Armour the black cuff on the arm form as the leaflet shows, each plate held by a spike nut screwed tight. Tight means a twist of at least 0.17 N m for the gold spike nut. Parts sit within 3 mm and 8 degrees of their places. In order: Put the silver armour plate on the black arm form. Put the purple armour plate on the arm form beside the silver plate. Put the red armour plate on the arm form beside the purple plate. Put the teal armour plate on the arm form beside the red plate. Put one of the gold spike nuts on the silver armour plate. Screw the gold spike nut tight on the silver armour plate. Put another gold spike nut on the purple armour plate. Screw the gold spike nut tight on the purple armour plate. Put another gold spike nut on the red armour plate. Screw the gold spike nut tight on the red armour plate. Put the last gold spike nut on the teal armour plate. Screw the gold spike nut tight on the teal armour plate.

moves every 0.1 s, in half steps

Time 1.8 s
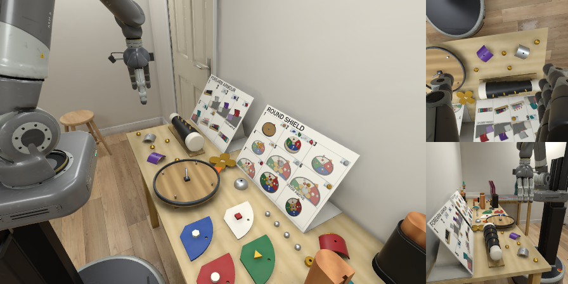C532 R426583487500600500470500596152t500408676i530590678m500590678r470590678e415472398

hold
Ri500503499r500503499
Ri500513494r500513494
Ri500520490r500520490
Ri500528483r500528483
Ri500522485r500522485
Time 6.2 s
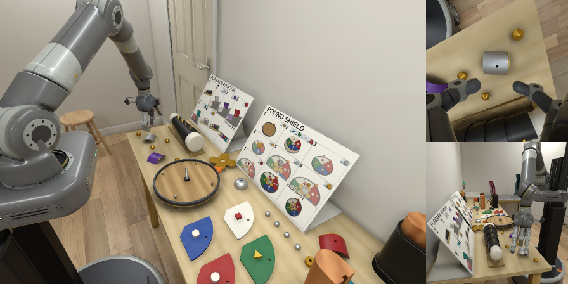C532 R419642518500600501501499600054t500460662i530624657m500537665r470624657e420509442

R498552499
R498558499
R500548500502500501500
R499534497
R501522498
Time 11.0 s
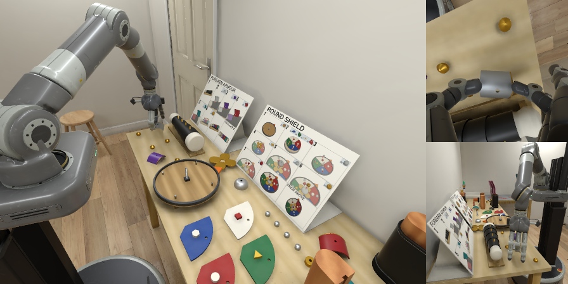C532 R423644528500600502493498600049t500462661i530599675m500535663r470599675e422516445

R551408514500484500500
R573418522498478499500
R593442527498472499500
R601466528499468502500
R594486525499470502500
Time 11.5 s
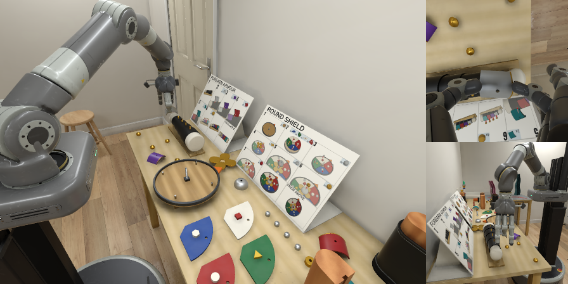C532 R445623534499600502470498595049t500462661i530595676m500535663r470595676e431516442

R582496522498476499500
R562502519499482497500
R544504513501486498500
R524504506
R508500501
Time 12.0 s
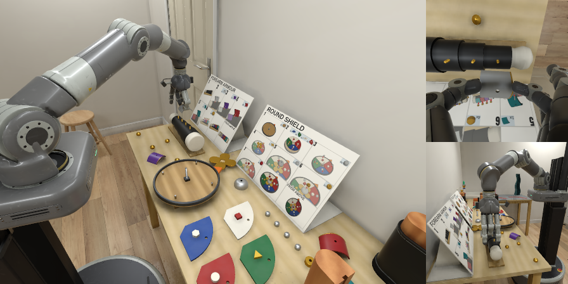C532 R460623538499600501455498589049t500462661i530595676m500535663r470595676e436527445

hold
hold
R481516489500498500500
R463530481
R459534479499498502500
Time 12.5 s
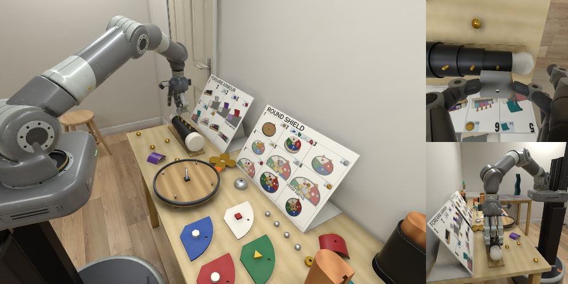C532 R456626536499600501454499589049t500462661i530595676m500535663r470595676e435525444

R468532483
R481528489
R489520495
R496510498502498501500
hold
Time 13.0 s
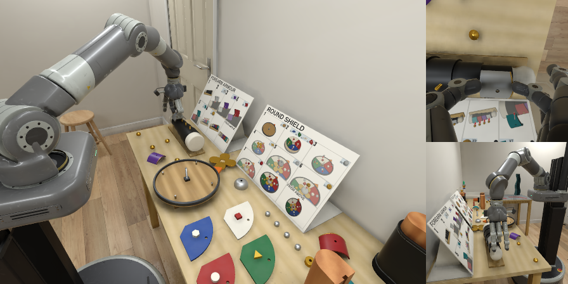C532 R451633534498600501453498588049t500462661i530595676m500535663r470595676e435524444

hold
hold
R500504500
R501506498
R501508498
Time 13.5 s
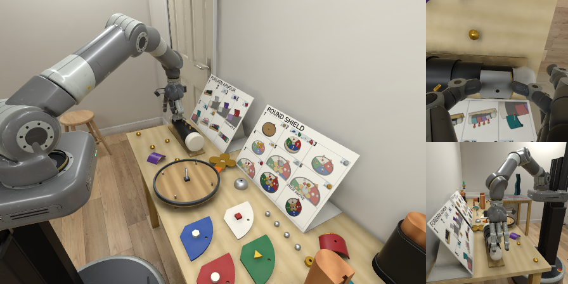C532 R451633533498600501453498588049t500462661i530595676m500535663r470595676e435524444

R500508500
R500508500
R500508500
hold
hold
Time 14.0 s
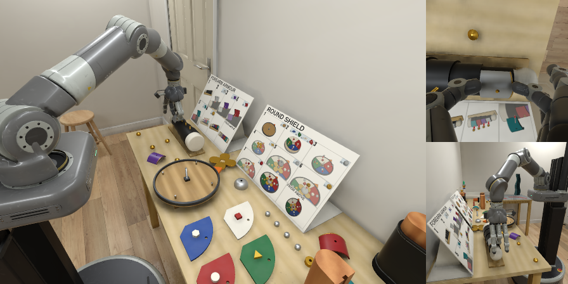C532 R451635533498600501453498588049t500462661i530595676m500535663r470595676e435525444

hold
Rt500502499m500497499
Rt500501500m500499500
Rt500498503m500502503
Rt500497504m500503505
Rt500495507m500504507
hold
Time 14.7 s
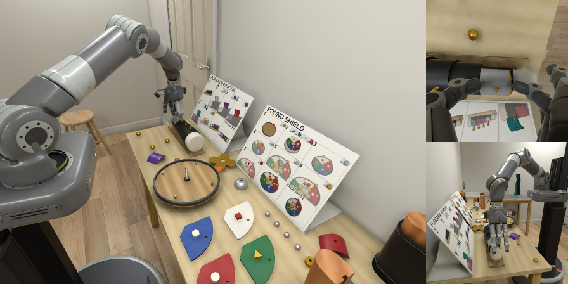C532 R451635534498600501453498588053t500462663i530595676m500538667r470595676e435525444

Rt500494505
Rt500493504
Rt500494502
R502512496499500502500t500494501
R502510495t500493500
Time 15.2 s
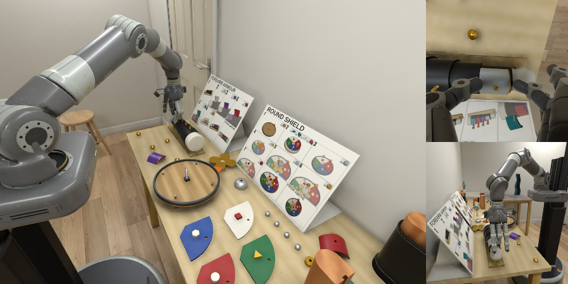C532 R451634534498600501453498588052t500464666i530595676m500539671r470595676e435525444

R502506496
R502498496t500491501
R503490497
R503484499t500494501
R500478500t500499502i500512494m500501500r500512494
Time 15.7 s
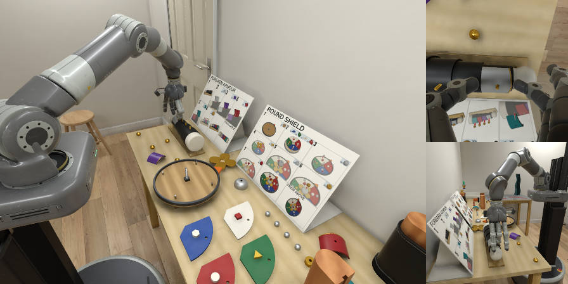C532 R451632533498600501453498588060t500456666i530595676m500539671r470595676e435524444

R498480499t500501502i500519489r500519489
Ri500522486m500502500r500522486
Rt500501501i500516489r500516489
Ri500511491r500511491
Ri500506495r500506495
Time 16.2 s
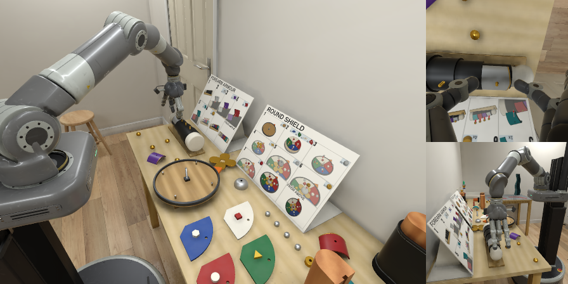C532 R451630533498600501453498588062t500456668i530619661m500541671r470619661e435523443

R496502480500494500500t500504494i500504496m500497494r500504496
R486508448500486500500t500503499i500502499m500497500r500502499
R478512418501480498500t500502498i500502499m500498496r500502499
R469514398501474498500t500501500m500499500
R465518388500470500500t500499500m500499497
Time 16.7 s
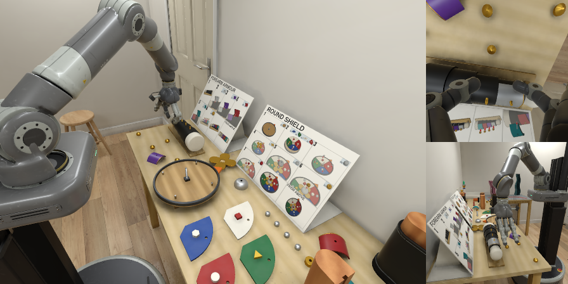C532 R447632520499600501443498582056t500459666i530625656m500538668r470625656e437509434

R465520383500468500500t500501499m500501500
R466520381497468501500t500502500i500499500m500496498r500499500
R464520381497468501500t500501498i500502498m500501500r500501498
R468520387498470499500t500501500i500501499m500497499r500501499
R472516402500474500500t500499498i500504496m500502499r500505496
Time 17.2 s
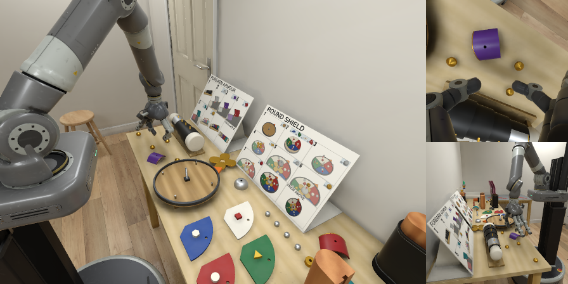C532 R437638485499600502419498558052t500461664i530621660m500536666r470620662e438494420

R476512421499480502500i500505496m500501499
R481510439497484501500t500500499
R489508460498490499500
R495504482i500501499
hold
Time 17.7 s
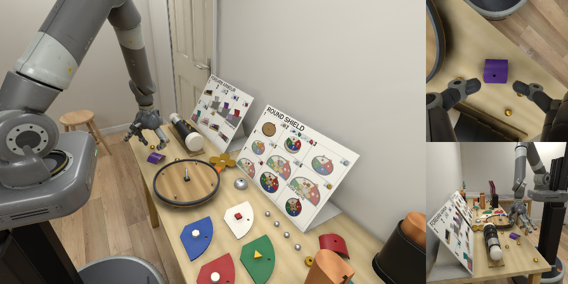C532 R432641471499600502412498547054t500461663i530625657m500537665r470625657e436489415

R500500500497500501500
hold
hold
R502526501500498500500
R503552499
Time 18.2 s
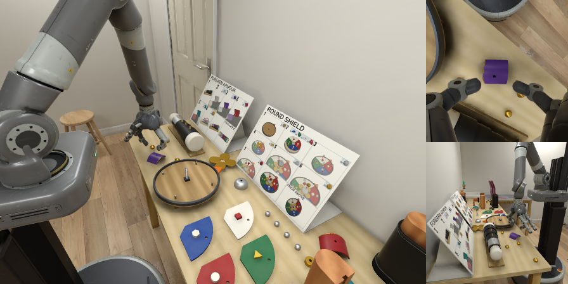C532 R432641471499600501412499547053t500461663i530625657m500537665r470625657e437491417

R503558499502498501500
R503550499
R501534498
R500522500
hold
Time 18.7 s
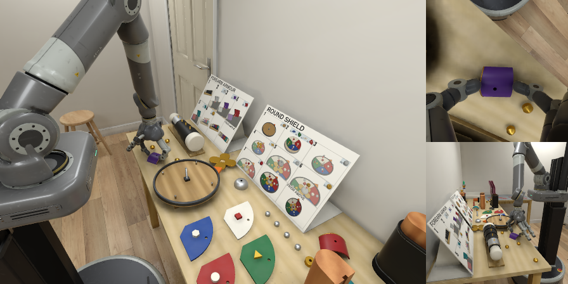C532 R433655471498600501411498546054t500461663i530625657m500537665r470625657e439499424

hold
hold
R500502500t500499500
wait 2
Rt500502499i500499501m500497499r500499501
Rt500504499i500495504m500494499r500496503
Ri500493506r500494505
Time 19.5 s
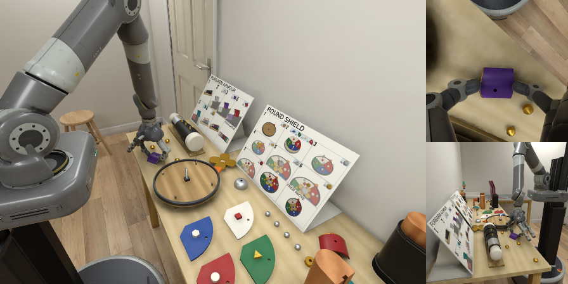C532 R433655471498600501411498546052t500461662i530622659m500536665r470622659e439499424

Ri500493506m500495499r500493506
Ri500492506r500492506
Rt500503499i500493505r500492506
Rr500495504
Ri500494504m500496499r500495503
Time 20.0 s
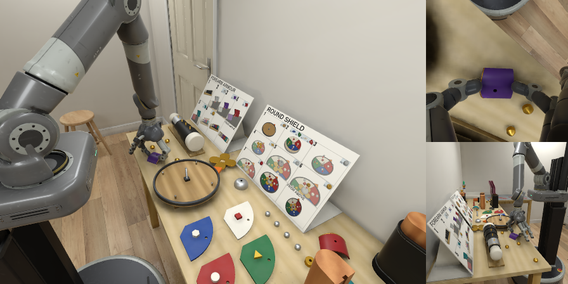C532 R433655470498600501411498546049t500462661i530613666m500535664r470613667e439499424

hold
Ri500505497r500504497
Ri500505497r500505497
Ri500505497r500505497
Ri500502499r500504497
Rr500502498
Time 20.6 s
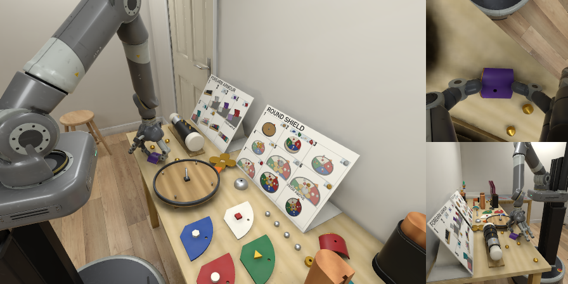C532 R433655470498600501411498546049t500462661i530615665m500535664r470616664e439498424

Ri500502499
Rr500503497
hold
hold
hold
R500498500
